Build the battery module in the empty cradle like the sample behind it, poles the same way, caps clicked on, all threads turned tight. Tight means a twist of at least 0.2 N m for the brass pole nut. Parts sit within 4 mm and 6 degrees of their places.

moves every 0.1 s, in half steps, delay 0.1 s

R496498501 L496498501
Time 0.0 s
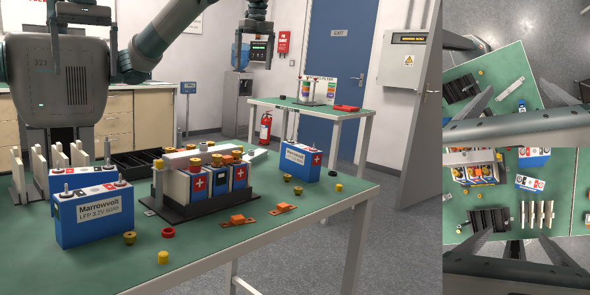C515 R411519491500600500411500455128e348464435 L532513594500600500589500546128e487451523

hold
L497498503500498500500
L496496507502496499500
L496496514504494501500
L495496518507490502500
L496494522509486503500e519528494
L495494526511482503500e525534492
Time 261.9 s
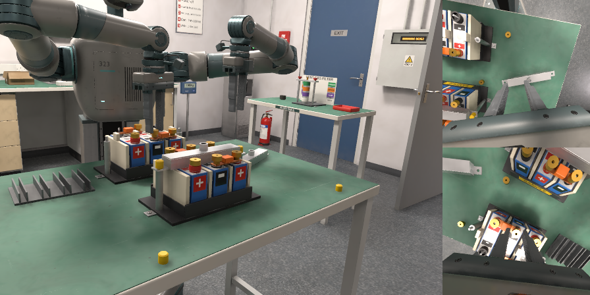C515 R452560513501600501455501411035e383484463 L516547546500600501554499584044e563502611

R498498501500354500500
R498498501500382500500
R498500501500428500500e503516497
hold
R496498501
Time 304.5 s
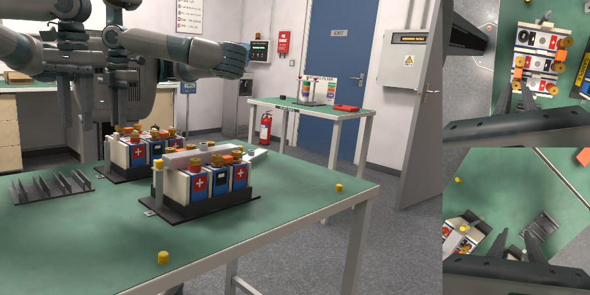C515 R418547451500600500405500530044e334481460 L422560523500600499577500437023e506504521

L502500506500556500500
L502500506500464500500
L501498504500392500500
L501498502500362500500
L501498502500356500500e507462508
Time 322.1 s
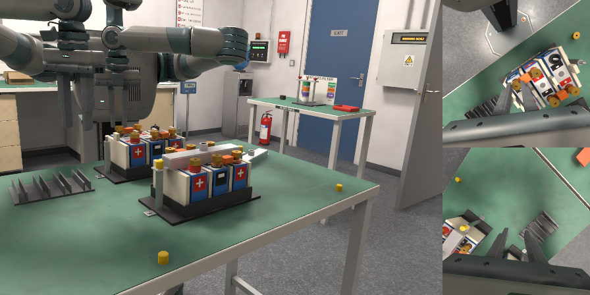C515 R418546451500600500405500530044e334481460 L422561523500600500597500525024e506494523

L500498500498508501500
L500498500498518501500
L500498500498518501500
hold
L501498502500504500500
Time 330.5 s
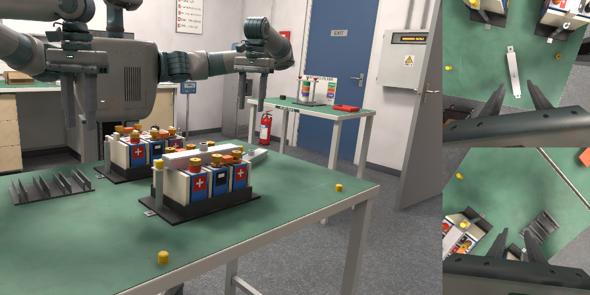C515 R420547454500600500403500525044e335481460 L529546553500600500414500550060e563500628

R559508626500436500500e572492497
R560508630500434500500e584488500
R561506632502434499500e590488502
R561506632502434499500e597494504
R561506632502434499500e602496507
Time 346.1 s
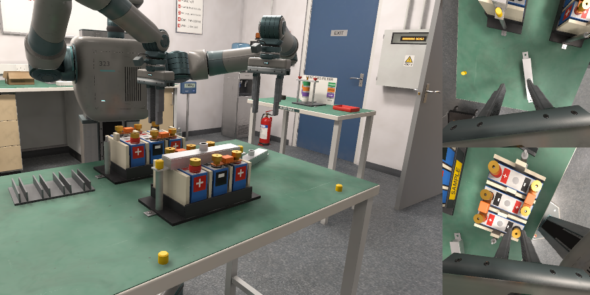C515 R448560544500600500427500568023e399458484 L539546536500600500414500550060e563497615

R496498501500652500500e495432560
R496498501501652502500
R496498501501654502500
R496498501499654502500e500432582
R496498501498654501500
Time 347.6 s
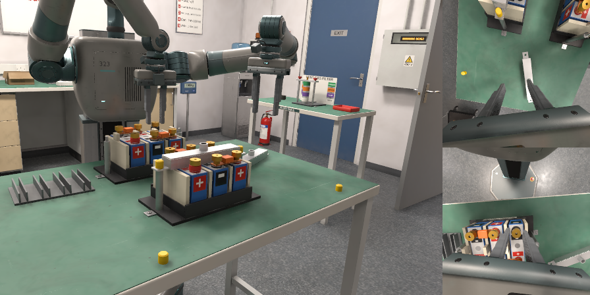C515 R447560544500600501583500555035e397432512 L539546535500600500414500550060e563497614

R497498503500346500500e506572410
R499498502499348498500
R498500501499348498500
R498500501499348498500
R496500499500346500500e511576438
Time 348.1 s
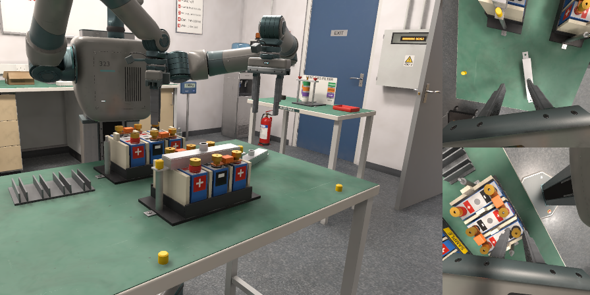C515 R448560544500600500488500599035e398446493 L539546536500600500414500550060e563497615

R496500501500346500500
R496498501500346500500
R497500503500346500500e510568457
R498498501500346500500
R498500501500348500500
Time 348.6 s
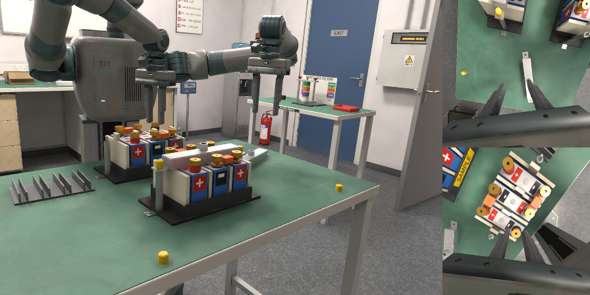C515 R447560544500600500405500532035e400462482 L539546536500600500414500550060e563497615

R498498501500348500500e510564470
R498500501500348500500
R498498501500346500500e510556478
R496500501500346500500
R496498501500346500500
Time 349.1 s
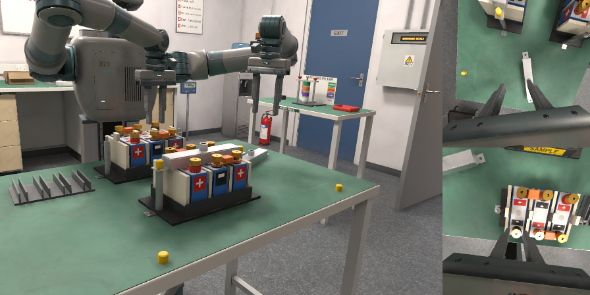C515 R448560544500600500429500430035e401475475 L539546536500600500414500550060e563497615

R496500501499346498500e510556484
R498498501499348498500
R498498501499350498500
R498498501498352501500e512550490
R498500501498356501500
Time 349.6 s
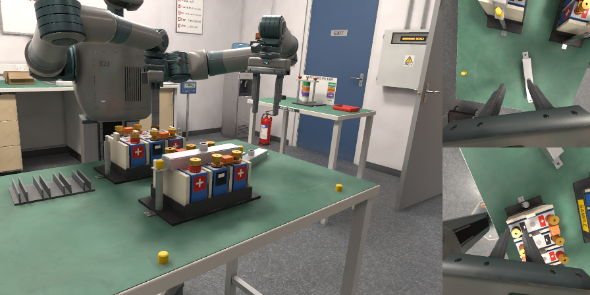C515 R448560544501600501530501405035e403486472 L539546536500600500414500550060e563497615

R497500503500392500500
R496500501500438500500
R496498501
hold
hold
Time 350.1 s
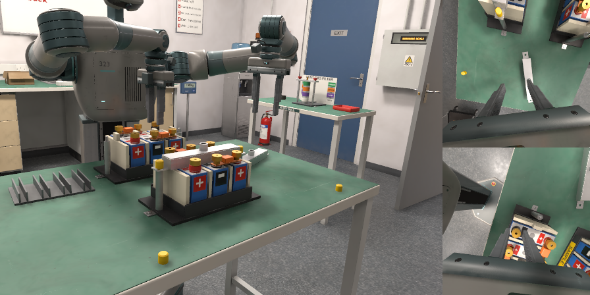C515 R447560544500600500578500437035e405493471 L539546536500600500414500550060e563497615

hold
R498500501500548500465e494480502
R498500501500594500500
R498498501499632498500
R496498501499644498500e487454506
R496498501500648500500
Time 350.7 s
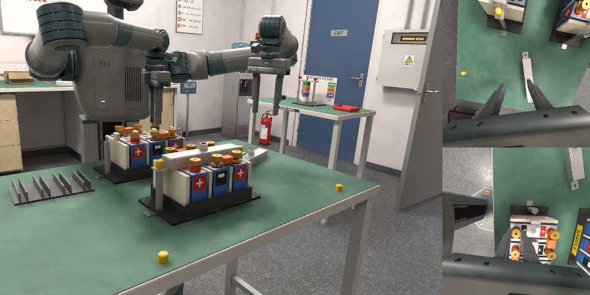C515 R448560544500600500547500412023e404489471 L539546536500600500414500550060e563497615

R496498501500652500500e489448512
R496498501500652500500
R496498501500654500500e491444517
R496498501500654500500
R496498501500654500500e490442524
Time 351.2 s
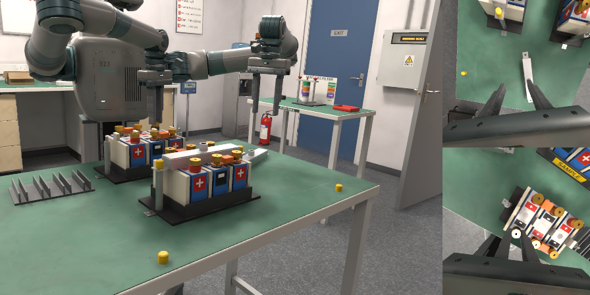C515 R448561544501600500444500417023e402478474 L539546536500600500414500550060e563497615

R496498501500654500500
R496498501500654500500e492442528
R496498501500654500500
R496498501500654500500e491438534
R497498503500654500500
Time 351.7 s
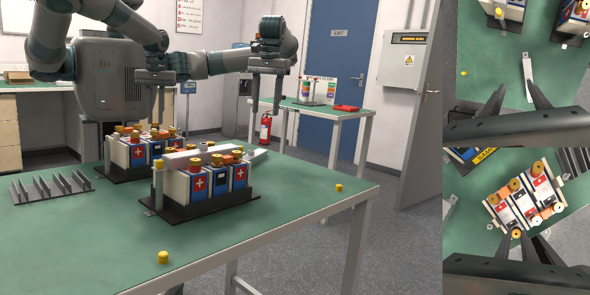C515 R447561544500600499401500514023e400465480 L539546536500600500414500550060e563497615

R497498503500654500500e491434545
R499498502500654500500
R499498502500654500500e493432554
R498498501500652500500
R498498501500652500500
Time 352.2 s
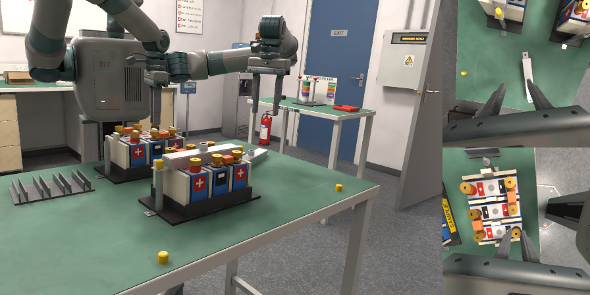C515 R447561544499600500469500595023e398452489 L539546536500600500414500550060e563497615

R498498501500654500500e495430575
R498498501498654501500
R498498501498654501500
R498498501498654501500
R498498501498654501500
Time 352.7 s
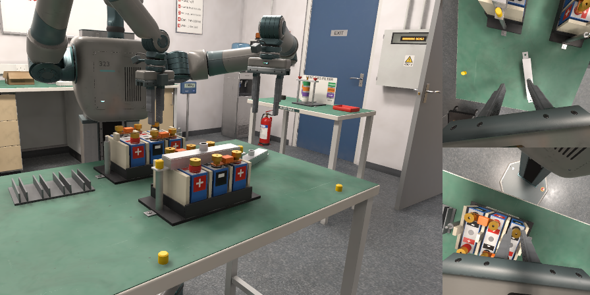C515 R447561544500600501571499570023e397437504 L539546536500600500414500550060e563497615

R498498501498646501512
R498498501498574501500
R498498501498476501500
R496498499498396501500
R495498497500358500500
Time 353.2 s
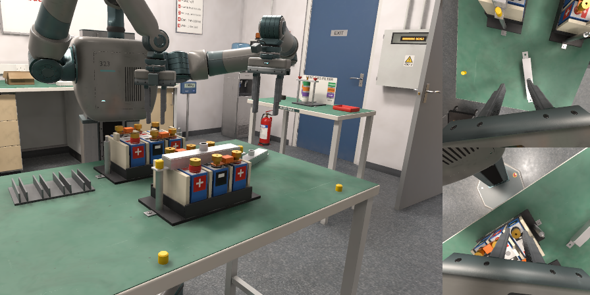C515 R448561545500600501600500504035e398428519 L539546536500600500414500550060e563497615

R497498497500348500500
R498498501499346498500
R499498502499346498500
R499500502499346498500e507574420
R498500501500348500500
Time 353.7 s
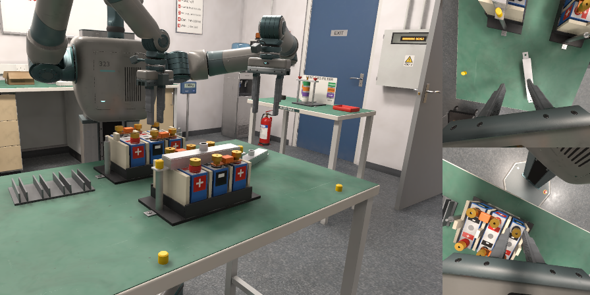C515 R447560544500600500545500589035e397441499 L539546536500600500414500550060e563497615

R498500499500348500500
R498498501500348500500e509574441
R496498501500346500500
R496498501500346500500e509566455
R496500501500346500500
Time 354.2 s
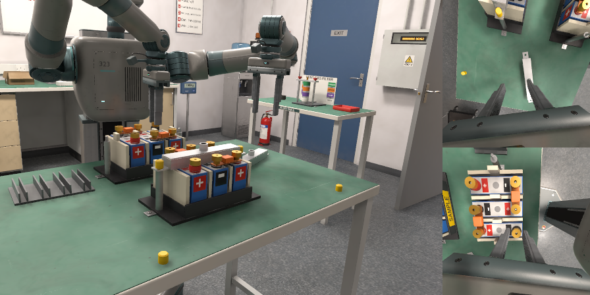C515 R448560544500600500440500580035e399456485 L539546536500600500414500550060e563497615

R498500501500346500500
R498500501500346500500e510566465
R498498501500346500500
R498498501500348500500e509558474
R497498503500348500500
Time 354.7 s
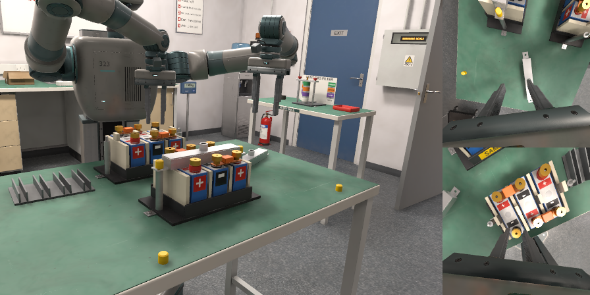C515 R448561544500600500402500482035e401470477 L539546536500600500414500550060e563497615

R496500501500346500500e508556479
R496500501500346500500
R498500501500346500500
R498500501500348500500e510554486
R499498502500350500500
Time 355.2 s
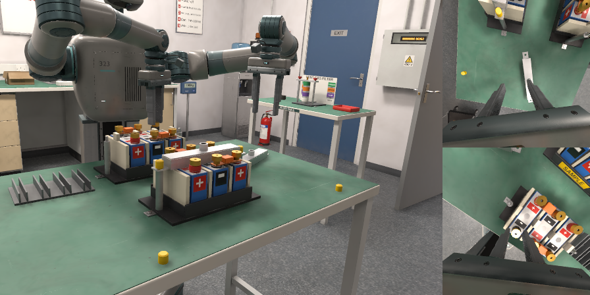C515 R447561544500600500472500404035e403482473 L539546536500600500414500550060e563497615

R498498501499352498500
R497498503499354498500e507548489
R496500501499384498500
R496498501500430500500
R498498501500470500500
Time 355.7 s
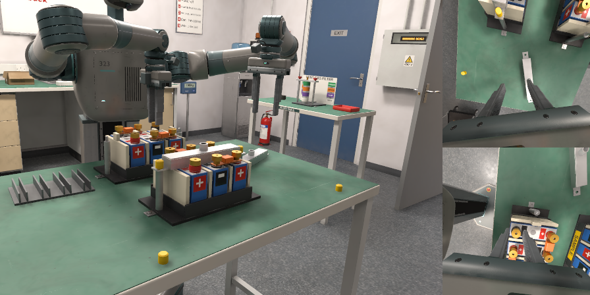C515 R448561544500600501569500428035e404492471 L539546536500600500414500550060e563497615

R498498501
hold
hold
R496498501500548500465
R496498501498594501500
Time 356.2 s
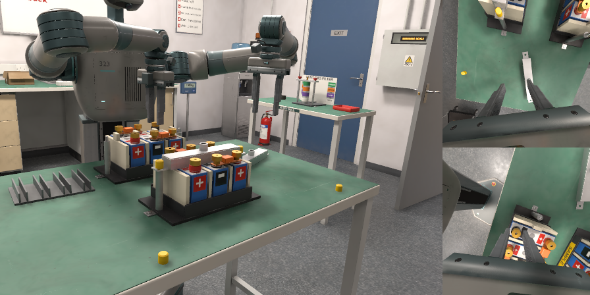C515 R448561544500600501578500438035e405493471 L539546536500600500414500550060e563497615

R498498501498632501500e492454507
R498498501498644501500
R498498501500648500500
R498498501500652500500e489450512
R496498501500654500500
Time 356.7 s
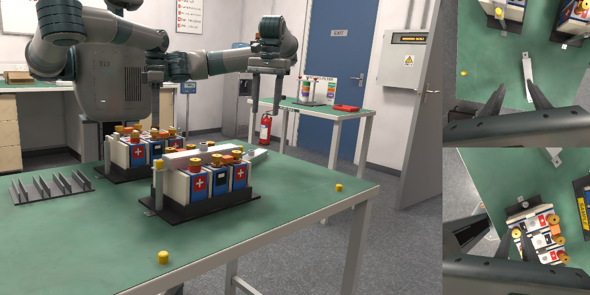C515 R448561544500600500507500400024e404485472 L539546536500600500414500550060e563497615

R496498501500654500500
R496498501500654500500e491446519
R496498501500654500500
R496498501498654501500
R496498501498654501500e494442529
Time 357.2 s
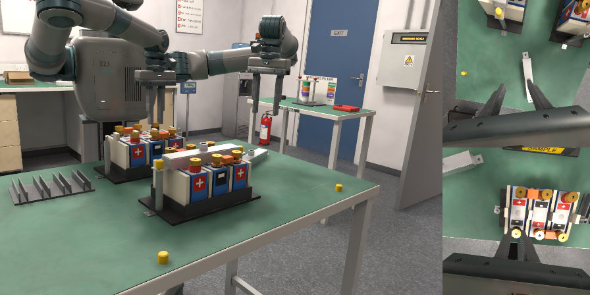C515 R448561544500600500414500450024e401474476 L539546536500600500414500550060e563497615

R496498501500654500500
R496498501500654500500e489438533
R496498501500654500500
R496498501500654500500e492434542
R496498501500654500500
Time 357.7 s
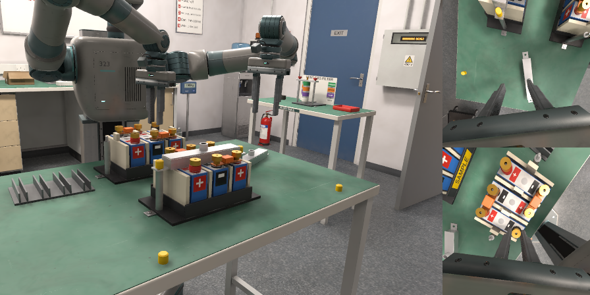C515 R447561544500600500417500555024e400461482 L539546536500600500414500550060e563497615

R496498501498654501500
R496498501498654501500e495432558
R496498501498654501500
R498498501500654500500e495428575
R498498501498652501500
